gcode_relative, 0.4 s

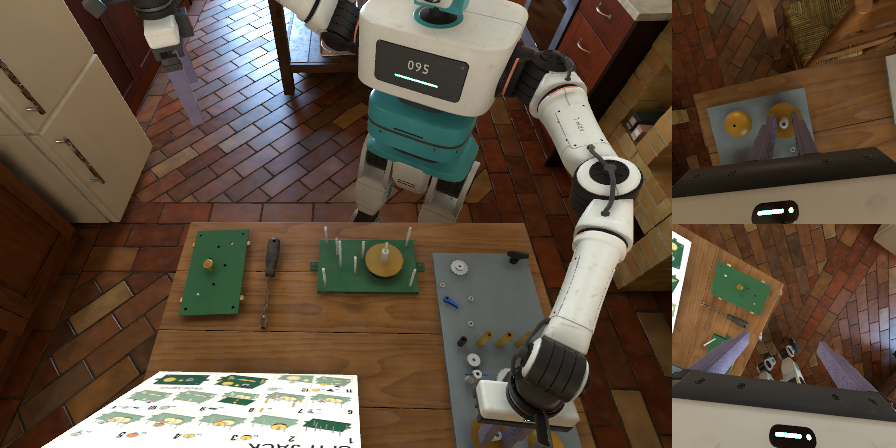R 450 -361 357, -1 0 -100, -68 -73 0, 128. L 679 410 68, 21 10 -97, 40 -91 0, 29. Base. Camera 844 210 812, -47 -30 -83, -49 87 -3

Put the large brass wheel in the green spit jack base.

T2 G91 G1 X0.1 Y0.3 Z-1.1 A0.0 B0.0 C0.0 S0.0
